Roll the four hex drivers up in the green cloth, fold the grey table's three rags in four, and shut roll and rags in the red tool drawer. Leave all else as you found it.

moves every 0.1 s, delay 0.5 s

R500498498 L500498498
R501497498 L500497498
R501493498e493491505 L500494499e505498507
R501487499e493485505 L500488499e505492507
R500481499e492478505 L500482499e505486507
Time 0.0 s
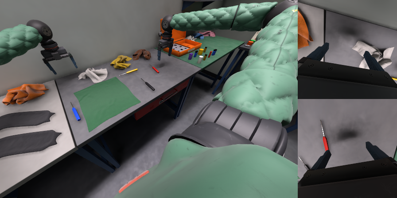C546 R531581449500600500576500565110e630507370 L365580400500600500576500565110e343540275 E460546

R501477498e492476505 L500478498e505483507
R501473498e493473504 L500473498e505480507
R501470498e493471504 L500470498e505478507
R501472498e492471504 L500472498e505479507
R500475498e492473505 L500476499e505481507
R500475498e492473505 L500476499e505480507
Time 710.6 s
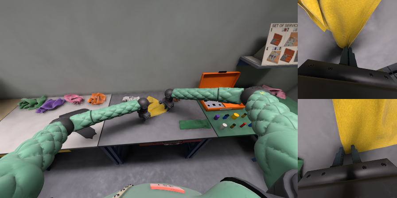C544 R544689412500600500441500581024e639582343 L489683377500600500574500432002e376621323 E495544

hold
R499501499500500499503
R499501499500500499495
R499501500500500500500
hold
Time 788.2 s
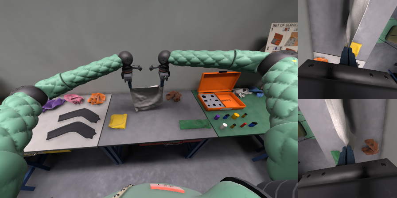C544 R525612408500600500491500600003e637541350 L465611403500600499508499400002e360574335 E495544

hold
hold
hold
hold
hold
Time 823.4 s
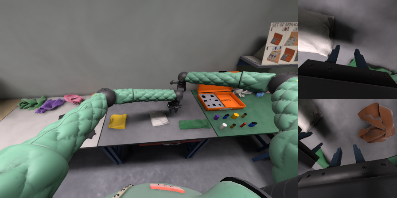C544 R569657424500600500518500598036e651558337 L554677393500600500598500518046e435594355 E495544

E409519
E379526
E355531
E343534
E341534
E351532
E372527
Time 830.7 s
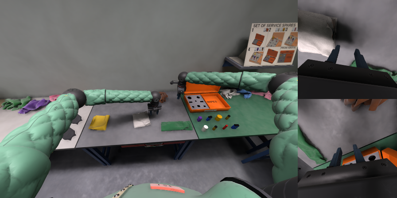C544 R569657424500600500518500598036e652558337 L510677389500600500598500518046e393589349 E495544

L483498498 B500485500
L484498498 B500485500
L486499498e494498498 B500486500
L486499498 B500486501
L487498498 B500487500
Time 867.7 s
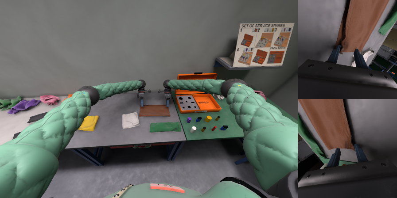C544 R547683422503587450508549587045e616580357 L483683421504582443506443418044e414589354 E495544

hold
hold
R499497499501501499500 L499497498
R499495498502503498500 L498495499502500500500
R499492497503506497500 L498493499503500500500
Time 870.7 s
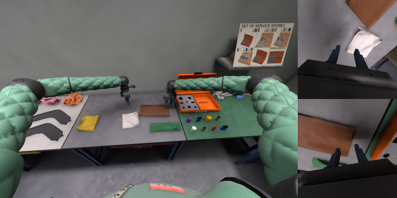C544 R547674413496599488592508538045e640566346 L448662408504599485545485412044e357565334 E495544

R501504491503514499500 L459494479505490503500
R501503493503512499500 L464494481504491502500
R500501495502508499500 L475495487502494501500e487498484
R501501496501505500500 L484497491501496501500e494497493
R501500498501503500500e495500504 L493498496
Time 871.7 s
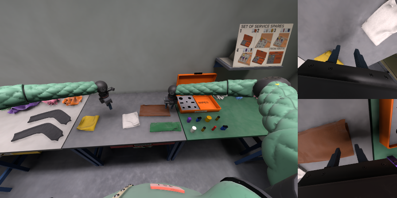C544 R548676407496600500600504498045e646567343 L415656392500600500569500428044e330557308 E495544

hold
R501498499 L501499499
L502499499
hold
R501499499
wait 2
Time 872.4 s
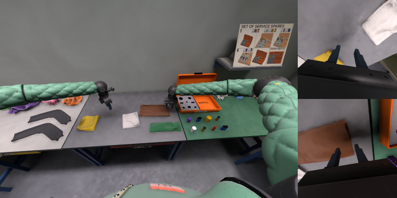C544 R548677407496600500600504498045e645567343 L415657392500600500569500428044e330558308 E495544

R500501499
R500503500
R500508501
R499512501500499500500
R499518501
R499519501
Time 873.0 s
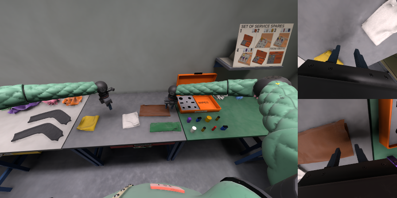C544 R548677407496600500600504498045e645567343 L416657392500600500569500428044e331558308 E495544

R499518502
R499514502501499500500
R500511500
R500506499
R500502499
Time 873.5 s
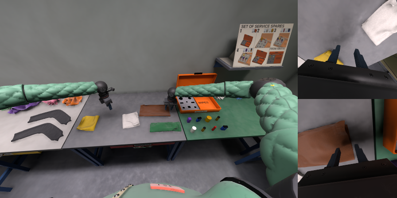C544 R548685408497600499600503499045e643571344 L416657392500600500569500428044e331558308 E495544

hold
hold
R499502499500500500496
R498502499500500500492
R497502499
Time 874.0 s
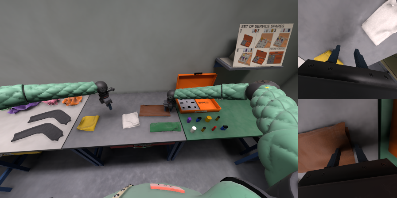C544 R547689409497600500600503500045e641574345 L416657392500600500569500428044e331558309 E495544

R498502499500500500494e491502506
hold
R499502498500500499497
R498502498
R499502498500500500496
R499502498
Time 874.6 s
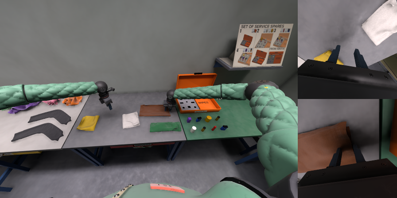C544 R546689409496600500600504500031e640574345 L416657392500600500569500428044e331558309 E495544

R499502498500500500496
hold
R499502498500500499496
R498502498
R499503498500500499497
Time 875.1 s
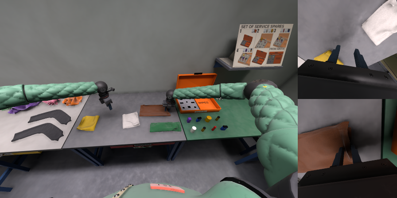C544 R546689409496600500600504500024e640573346 L416657392500600500569500428044e331558309 E495544

R499503498
R499503498500500500497
R498503498
R499503498499500500496
R499503498
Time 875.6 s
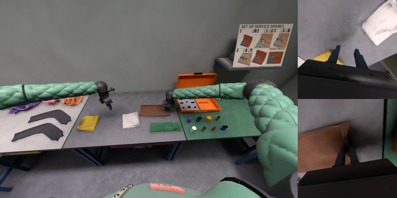C544 R544689409496600500600504500013e639574346 L416657392500600500569500428044e331558309 E495544

R498503498
hold
R498503498
hold
hold
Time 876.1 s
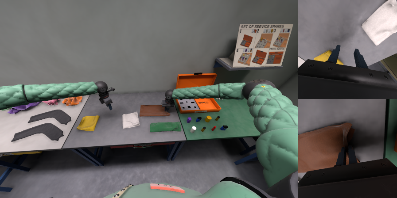C544 R543689410496600500600504500009e638574347 L416657392500600500569500428044e331558309 E495544

hold
hold
hold
R499500498
R499497498500500499500
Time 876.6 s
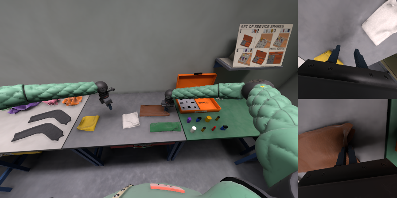C544 R543689410497600500600503500009e638574347 L416657392500600500569500428044e331558309 E495544

R498491498
R497485498500500498500
R496480499500500498500
R494478499500500497490e490491509
R492478499500500497500e487490511
R490479499500500496500
R489481499500500495500
R488481499500500495500
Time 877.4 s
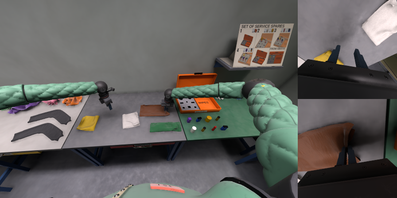C544 R542685409499600500600501500006e638572347 L416657392500600500569500428044e331558308 E495544

R486482499500500496500
R485483499500500496500
R484484499500500495500
R484486498500500495500
R483488498500499495500e474495515
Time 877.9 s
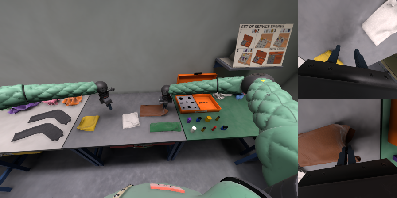C544 R537675409505600500600495500006e633566352 L416657392500600500569500428044e331558308 E495544

R483489499500500495500
R482489500500500494500
R481490499500500494500
R483492499500500495500 L501498499
R485494499500500496500
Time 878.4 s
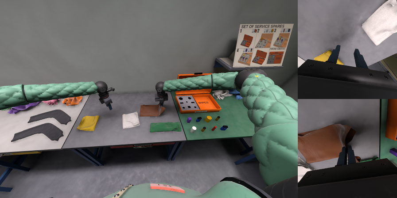C544 R529668409513599500599487500005e625562357 L416657392500600500569500428044e331558308 E495544

R489496499
R494497499500500498500
R498498499
R500498499
hold
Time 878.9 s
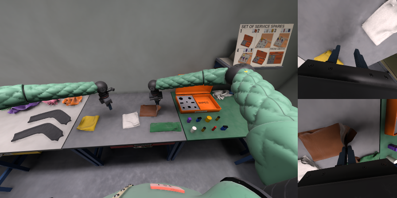C544 R519664409523597500597477500005e614560363 L416657392500600500569500428044e331558308 E495544

hold
hold
hold
hold
hold
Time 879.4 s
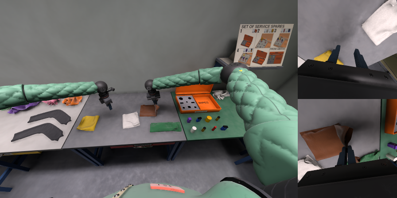C544 R517663409525597499597475500005e611560364 L416657392500600500569500428044e331558308 E495544

hold
R499499499
R497500499500500499500
R494502499500500498500e481504507
R491504499501500497500e478503508
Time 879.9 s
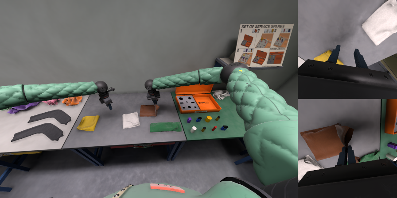C544 R517663409525597499597475500005e611560364 L416657392500600500569500428044e331558308 E495544

R488505499501500496500
R485505498500500495500
R486506499500500495500
R486507499500500495500
R487508499500500495500
R486508498500500495500
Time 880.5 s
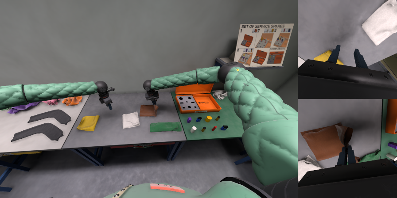C544 R513664409528596500596472500005e605560366 L416657392500600500569500428044e331557308 E495544

R487508498501500496500
R487508499501500496500
R487509499500499496500
R487510500500500496500e468511504
R487510499500500497500e470511503
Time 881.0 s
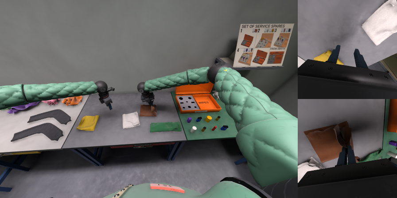C544 R506669409536593499593464500005e593563369 L416657392500600500569500428044e331557308 E495544

R487510499500500497500e471513502
R488510499500500496500e471514501
R488510499501500496500e470514501
R488510499501500497500e472515500
R487511498500500498500e474515499
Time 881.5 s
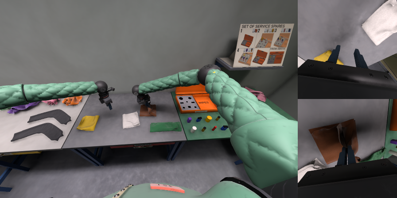C544 R499674409543590500590457500005e581566371 L416657392500600500569500428044e331557308 E495544

R489509499500500498500e474513499
R491508499
R495505499
R497503499500500499500
hold
